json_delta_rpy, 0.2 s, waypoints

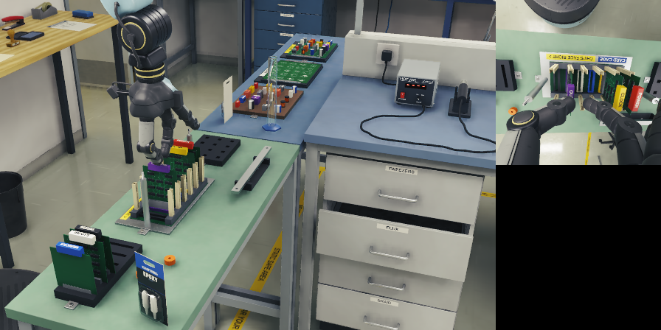R 501 -302 891, 5 5 -100, 64 76 8, 11, tips 0 -17 174, 30 125 157, 0 17 178, -30 123 159. Camera 258 -1472 1470, 32 83 -46, 93 -36 0

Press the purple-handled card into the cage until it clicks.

{"arm": {"position": {"x": -0.6, "y": 1.0, "z": -10.4}, "rotation": {"roll": 0.2, "pitch": -0.1, "yaw": 0.1}, "grip": 0.10, "thumb": {"thumb_x": 0.0, "thumb_y": -3.7, "thumb_z": 2.0}, "index": {"index_x": 0.0, "index_y": -0.1, "index_z": 0.1}, "middle": {"middle_x": 0.0, "middle_y": 0.4, "middle_z": 0.1}, "ring": {"ring_x": 0.0, "ring_y": 2.5, "ring_z": -2.4}}}
